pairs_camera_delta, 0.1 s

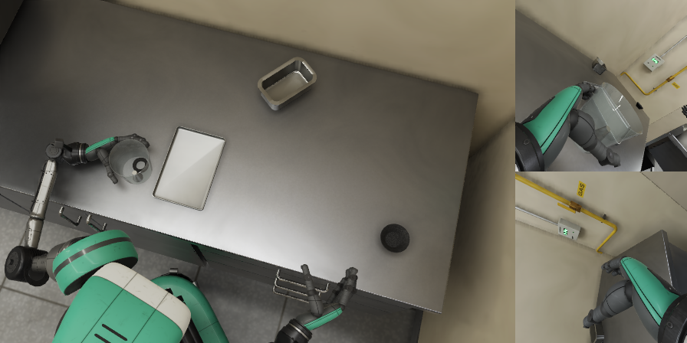R 162 227 1162, 7 -98 19, 96 12 24, 96, tips 15 -12 123, 21 106 124, 4 106 125, -13 107 122, -28 104 102. L -371 -26 1512, 81 58 -7, -58 78 -26, 96, tips 15 24 116, 21 -118 116, 4 -119 118, -12 -119 114, -28 -115 94. Camera 1481, 0 -32 -95

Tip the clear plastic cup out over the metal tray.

R: position x=+0 y=+0 z=+0 | L: position x=+9 y=+6 z=-2 rotation rx=+0.5 ry=-0.7 rz=+0.2 thumb thumb_x=+0 thumb_y=+0 thumb_z=+0 middle middle_x=+0 middle_y=+0 middle_z=+0 ring ring_x=+0 ring_y=+0 ring_z=+0 little little_x=+0 little_y=+0 little_z=+0
